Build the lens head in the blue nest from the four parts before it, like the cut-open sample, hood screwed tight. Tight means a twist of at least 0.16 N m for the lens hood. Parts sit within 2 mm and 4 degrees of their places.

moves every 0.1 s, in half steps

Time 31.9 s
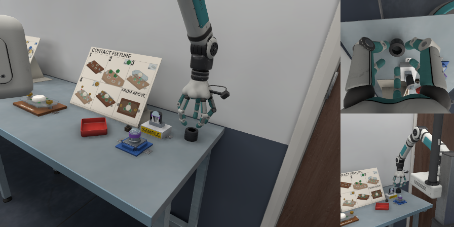C522 R528573418499600500400499496066t500459647i539488646m525533647r476533646l461487646e480438364

R500498498500500498500
hold
hold
hold
R498518498
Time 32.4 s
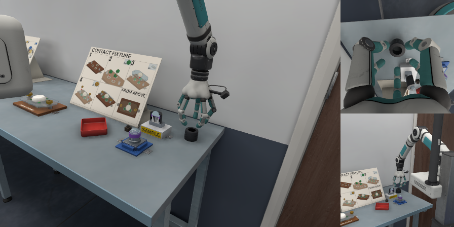C522 R528573418500600499400500496066t500459647i539488646m525533647r476533646l461487646e480438364

R500538498
R500550498
R500548498
R498534498
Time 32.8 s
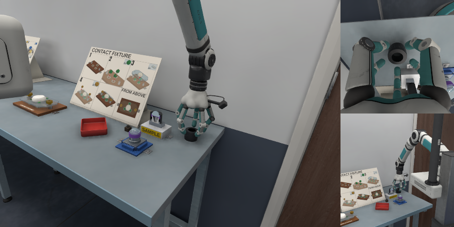C522 R528583418500600499400500496066t500459647i539488646m525533647r476533646l461487646e482445366

R500516498
hold
R500500496
hold
hold
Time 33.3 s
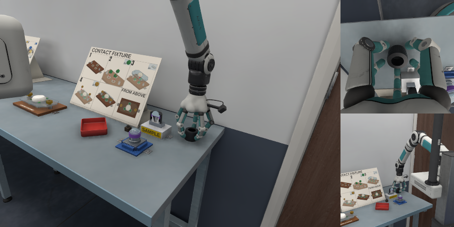C522 R528586418500600499400500496066t500459647i539488646m525533647r476533646l461487646e483447367

Rt500502500i499500500m499499500r501499500l501500500
R498498498t500506500i496501500m497496500r503496500l505501500
Rt500509500i493502500m495493500r505493500l508503500
Rt500505500i490503500m494492500r506492500l510503500
Rt500505500i496501500m497496500r503496500l505502500
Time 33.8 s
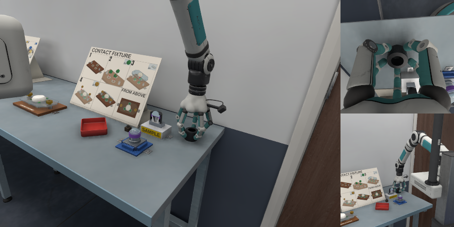C522 R528586418500600499400500496054t500465647i534489646m521529647r479529646l466489647e483447367

Rt500504500i496501500m497496500r503497500l504501500
Rt500502499m498498499r501498499l502501499
Rt500504498i493502498m495494497r504494497l507503497
Rt500508496i488504495m492489494r508489494l513504494
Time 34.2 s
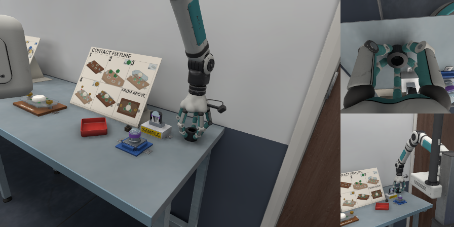C522 R528586418500600499400500496046t500468646i530490646m518525647r482525646l470490646e483447367

Rt500510496i486505494m491488494r509488494l514505494
Ri487504494
R500488498r507489495
R500476498500498500500
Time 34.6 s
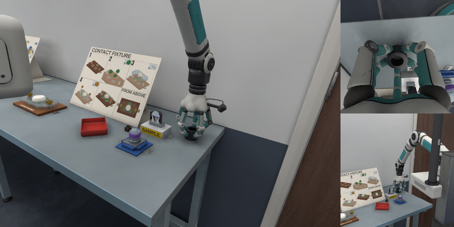C522 R528585418500600499400500496044t500469646i529490646m518524646r483524645l471490646e482446367

R500458498500492500500
R498440496500486500500
R495418495500480500500
R487406492500478500500
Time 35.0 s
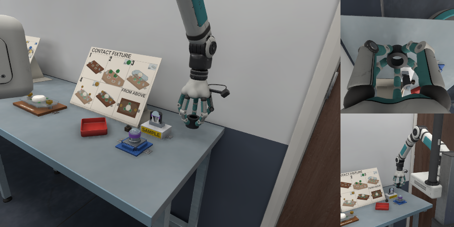C522 R527570418501600500401501484044t500469646i529490646m518524646r482524645l471490646e480437364

R468408484500476500500
R448418476500474502500
R429440468500474502500
R416462462500472502500
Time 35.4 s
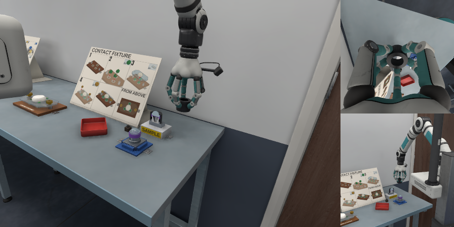C522 R514555412500600500406500465044t500469646i529490646m518524646r482524645l471490646e471420358

R408480461500472500500
R406492459500474500500
R404498459498474502500
R408498459498474502500
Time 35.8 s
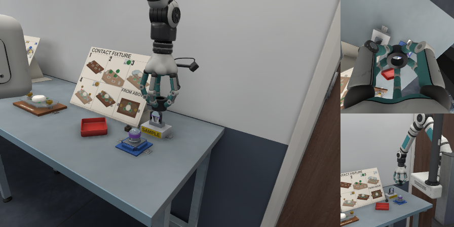C522 R496553405501600500414500449044t500469646i529490646m518524646r482524645l471490646e461409353

R416498462500474502500
R426498465500476502500
R445498473500478500500
R464498482500482500500
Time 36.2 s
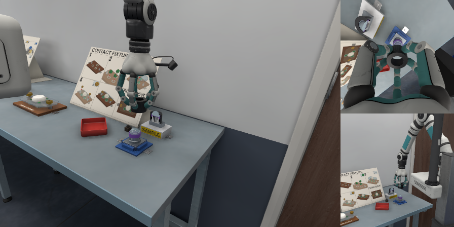C522 R479553398501600500426500432044t500469646i529490646m518524646r482524645l471490646e453404351

R483498490500490502500
R495498495500496502500
hold
hold
hold
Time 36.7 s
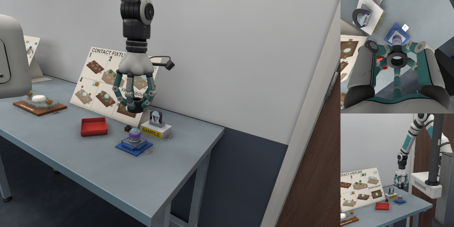C522 R478553397500600499429500430044t500469646i529490646m518524646r482524645l471490646e452403350

R498516498
R498536498
R500556498
R500566498
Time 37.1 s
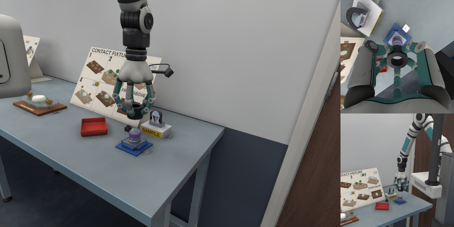C522 R477561397500600499429500430044t500469646i529490646m518524646r482524645l471490646e455408355

R498560496
R498544496
R500530496
R500522498
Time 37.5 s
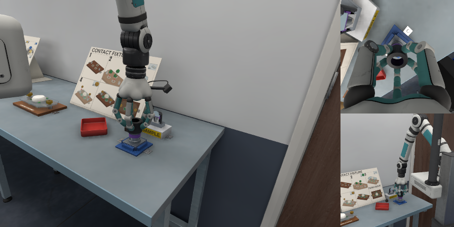C522 R477571397500600499429499430044t500469646i529490646m518524646r482524645l471490646e458415362

R500518498
R500516498
R500516496
R498516496
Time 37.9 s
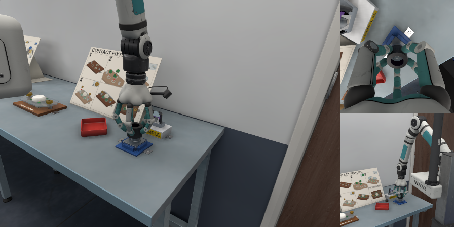C522 R477575397500600499429500430044t500469646i529490646m518524646r482524645l471490646e460418364

R500516498
R500516498
R500510498
hold
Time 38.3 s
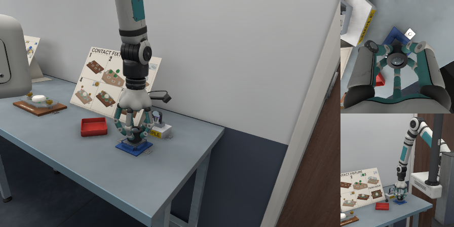C522 R477579397500600499429500430044t500470646i529490645m518524646r482524646l471490646e461421366

hold
R500500498500544500500
R500500498500588500500
R500500498502602500500
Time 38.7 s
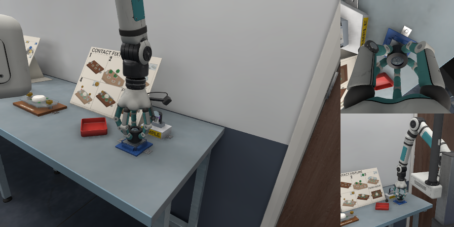C522 R477579397500600499410500456044t500470646i529490645m518524646r482524646l471490646e461421366

R500500498502604500500
R500500498500606500500
R500500498500606500500
R498500498500604500500
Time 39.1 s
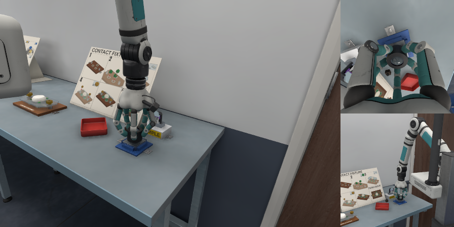C522 R477579397500600500405500532044t500470646i529490645m518524646r482524646l471491646e461421366

R500500498500604500500t500508497r506488495
R500500498500606500500
R498500496502606500500
R498500496502606500500
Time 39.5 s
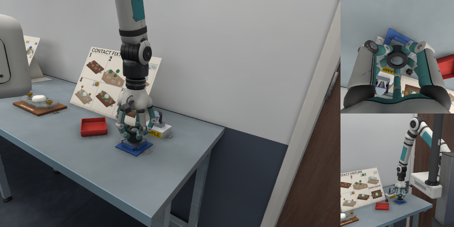C522 R477579397500600500455500590044t500469646i528490645m518524646r482524646l471490646e461421366

R500500498500606500500
R500500498500604502500
R498500496502604500500
R498500496500606500500
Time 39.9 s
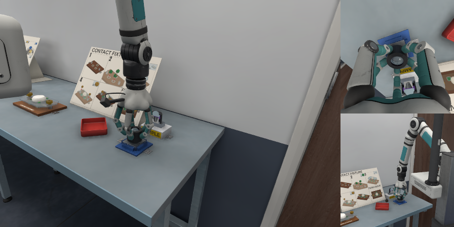C522 R478579397500600500532500595044t500470646i528490645m518524646r482524646l471490646e461421365

R498500498500606500500
R500500498500604500500
R498500496502604500500
R498500496502604500500
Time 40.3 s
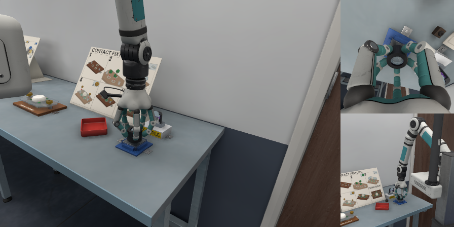C522 R478579397500600500590500545044t500470646i528490645m517524646r482524646l471490646e461421366

R498500498500604500500
R498500498500606500500
R500500498502606500500
R500498496502604500500
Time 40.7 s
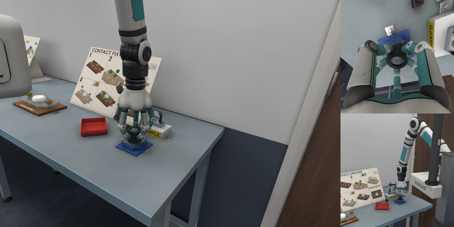C522 R477579397500600500597500477044t500470646i528490645m517524646r482524646l471490646e461421366

R500498498500604500500
R500500498500604500500
R498498498502604500500
R498498498502604500500
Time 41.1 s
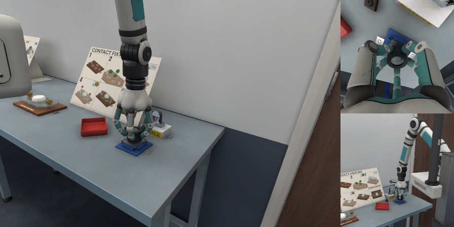C522 R477579397500600500544500410044t500470646i529490645m518524646r482524646l471490646e461421366

R500500498500604500500
R500498498500604500500
R500498498500576500500
R500498498500534500500
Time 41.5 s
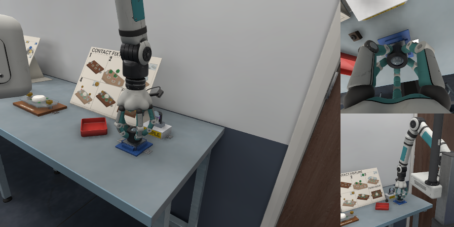C522 R477579397500600500479500402044t500469646i529490645m518524646r482524646l471490646e461421366

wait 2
Rt500506498i491503497m495492497r505492497l510504496
Rt500502499i497501499m498498499r502498499l503501499
R500496498t500499500i501500500m500501500r500501500l499500500
hold
Rt500499500m500500499r499500500l499500500
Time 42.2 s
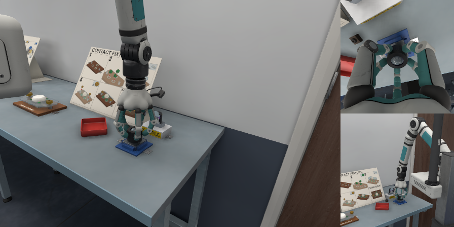C522 R477579397500600500472500404048t500468646i530490646m518526646r481526646l469490646e461421366

R500498498500494500500t500499500i501500500m501500500r499500500
R500498498500458500500t500497500i503499500m502502500r498502500l497499500
R500498498500418500500t500497500i504498500m503503500r497503500l496499500
R500498496500400500500i502499500m502503500r498503500
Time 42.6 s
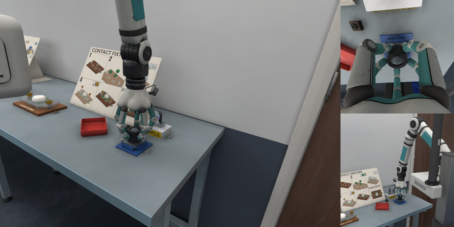C522 R478579397500600500503500400052t500465646i533489646m520527646r479527646l467489646e461421366

R500498496500396500500t500498500i502499500m502503500r499503500
R500498498500396500500t500498500i502500500l498499500
R500498498502398500500r499502500
R500498498502398500500l499500500
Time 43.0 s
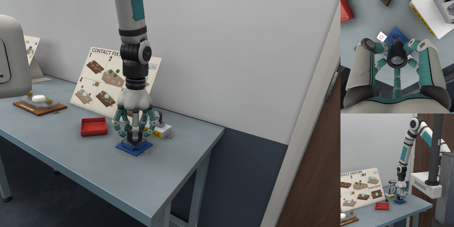C522 R478579397500600500579500439058t500463646i535489646m522530646r478530646l464488646e461421365

R500498496500398500500
R498498496500398500500i501500500
R498498498500396500500m500501500
R500498498500396500500
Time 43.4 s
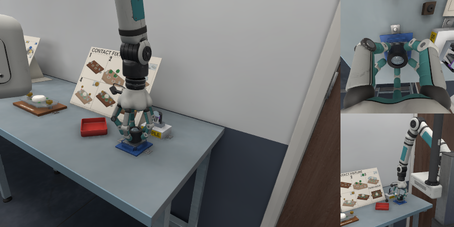C522 R477579397500600501599500513059t500463646i536489646m522530646r478531646l464489646e461421365

R500500498500398500500
R500500498500398500500
R500498498500398500500
R500498498500398500500
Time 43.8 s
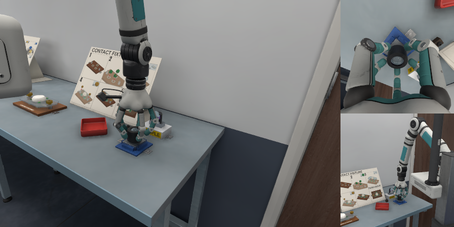C522 R477579397500600500562500578059t500463646i536489646m522531646r477531646l464489646e461421365

R500498498500396500500
R500498496500396500500
R500498496500398500500
R500498498500398500500
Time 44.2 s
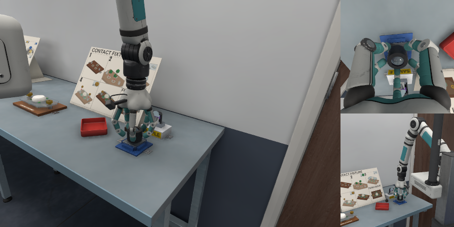C522 R478579397499600500489500599059t500463646i536489646m522531646r477531646l464489646e461421365

R500498498500398498500
R500498498500398498500
R498498498500396500500
R498498498500396500500
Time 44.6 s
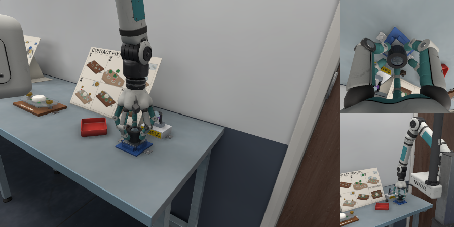C522 R478579397500600500428500570059t500463646i536489646m522531646r477531646l464489646e461421366

R500498498500398500500
R500498498500400500500
R500498498500432500500
R500498498500474500500
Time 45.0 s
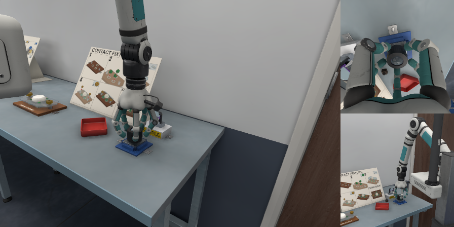C522 R478579397500600499400500508059t500463646i536489646m522531646r477531646l464489646e461421366

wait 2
Rm500499500
R500496496t500503500i497501500m498497500r502497500l504501500
R500498496t500504500i494502500m498496500r503497500
R500500498i492502500m498496500r503497500l504501500
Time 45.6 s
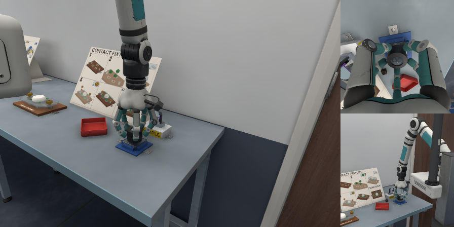C522 R478579397500600499400500508053t500466646i533490646m520528646r479529646l467489646e461421365

R498502498t500504500i497501500m498496500r503497500l504501500
R498502498500506500500t500504500i496501500m497497500r502496500l504501500
R500502498500542500500i501500500m497497500r502496500l504501500
R500500498502582500500t500500499i498501499m499499499r501498499l502501499
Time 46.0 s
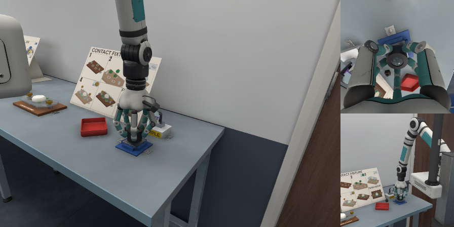C522 R478580397500600499404500529047t500469646i531490646m519525647r482526647l470490647e461421366

R500498496502600500500t500503498i493502497m496495497r503495497l506502497
R500500496500604500500t500507497i488504495m493491495r506492495l510503495
R500498498500604500500r506491496l511503496
R500498498500602500500
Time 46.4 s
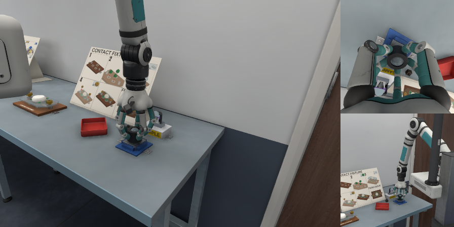C522 R478580397500600500445500583045t500469645i529491645m518524646r482525645l471491646e461421366

R500498498500602500500
R500498498500604500500l510502496
R500498498502604500500
R500498498502602500500r505492497
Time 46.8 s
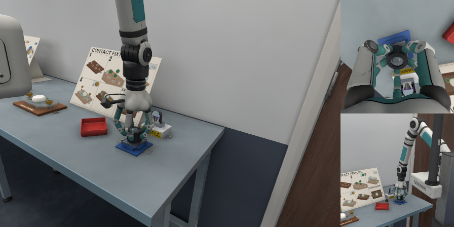C522 R478580397500600500529500596045t500469645i529491645m518524646r482525646l471491646e461421366

R500496496500602500500
R500496498500602500500
R500498498502602500500
R500498498502604500500
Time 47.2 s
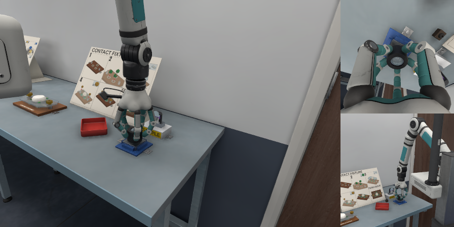C522 R478580397500600500582500557045t500469645i529491645m518524646r482525646l471491646e461421366

R500498498500604500500
R500498498500602500500
R500496498500602500500
R500496496500602500500
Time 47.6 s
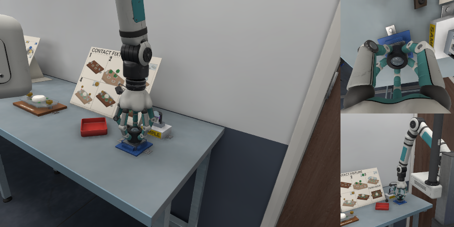C522 R478580397500600500596500473045t500469645i529491645m518524646r482525646l471491646e461421366

R500498496500602500500
R498498498502604498500
R498496498500604498500r506493496l510502496
R500496498500602500500
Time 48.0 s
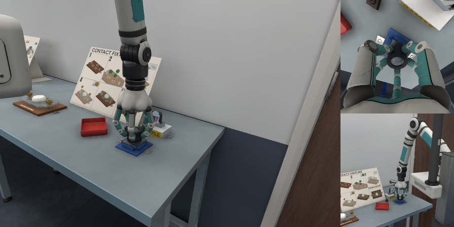C522 R477580397500600500549500413045t500469645i529491645m518524646r483525646l471490646e461421366

R500498498500598500500
R500498496500564500500
R500498496500524500500
hold
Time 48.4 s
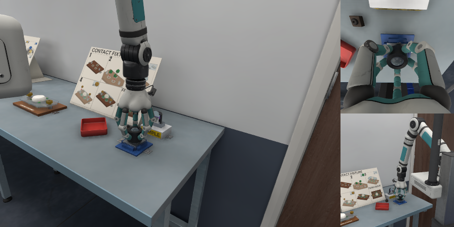C522 R478580397500600500513500401045t500469645i529491645m518524646r483525646l471490646e461421366

hold
Rm495491497
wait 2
R500496496
hold
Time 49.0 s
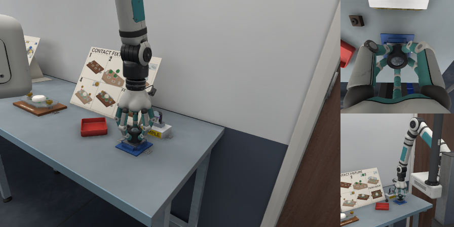C522 R478580397500600500513500401045t500469645i529490645m519524646r483525646l471490646e461421366

hold
R500496498t500505498i491503497m495493497r504494497l508501497
R500494498t500502499i497501499m498497499r502498499l503500499
Rt500499500i501500500m500501500r500501500l499500500
hold
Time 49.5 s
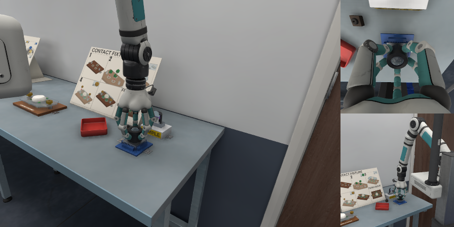C522 R478579397500600500513499401046t500468646i530490646m519524646r482525646l470490646e461421366

Rt500499500m501501500r499501500l499500500
R500498498502492500500i501500500
R500498498502456500500t500497500i502499500m502502500r498502500l498499500
R500498496500418500500t500497500i503499500m502502500l497499500
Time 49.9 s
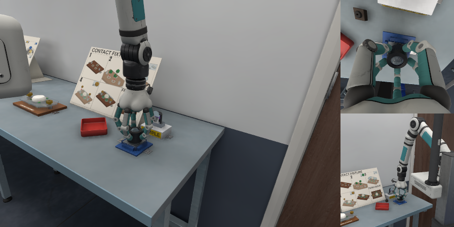C522 R478579397500600500527500404050t500467646i532490646m520526647r481527646l469490646e461421366

R500498496500402500500t500498500r499502500
R500498498500398500500t500499500m502503500r499502500l497499500
R500498498500398500500t500499500i502499500m501503500r498502500
R498498498500398500500t500498500l498499500
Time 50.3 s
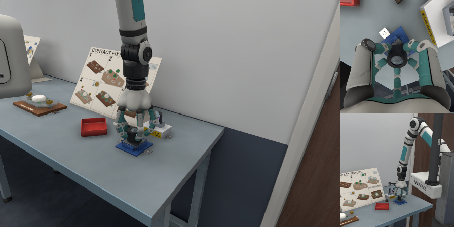C522 R478579397500600500591500458056t500464646i534489646m522529647r479529646l465489646e461421366

R498498498500398500500t500498501r498502501
R500498498500398500500i501500501m500501500
R500498498500398500500
R500498498500396500500
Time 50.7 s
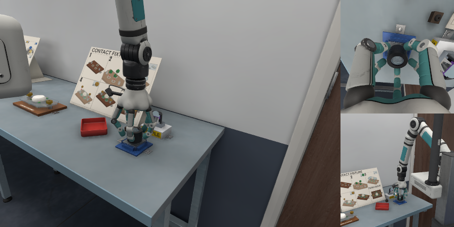C522 R478579397500600500594500533059t500462647i536488647m522530647r478531647l465488646e461421366

R500498498500396500500
R500498496500398500500
R500498496500398500500
R500498498500398500500
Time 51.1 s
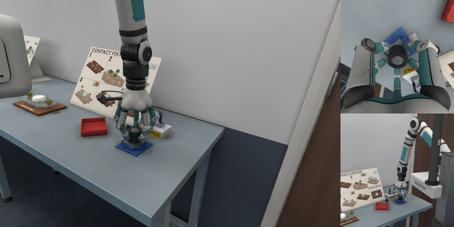C522 R478579397500600500552500585059t500462647i536488647m522530647r478531647l465488646e461421365

R500498498500398500500
R500498498500398500500
R500498498500398500500
R500498498500398500500
